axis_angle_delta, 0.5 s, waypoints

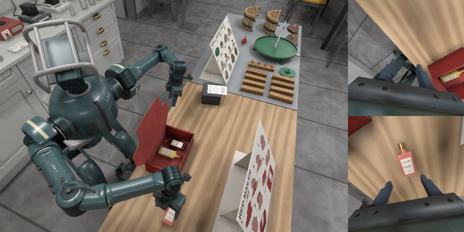R 559 -112 864, 1 -19 -98, 100 4 1, 75. L 252 348 900, -10 -13 -99, 77 -63 0, 54. Base. Camera 730 -313 1706, -38 54 -75, 82 58 0

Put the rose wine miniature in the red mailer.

right position: 0.0 0.0 0.0; rotation: 0.32 -0.94 0.12 0.1
left position: 0.0 0.0 -0.1; rotation: 0.03 0.98 -0.18 0.1
base: 0.8 -1.6 3.7
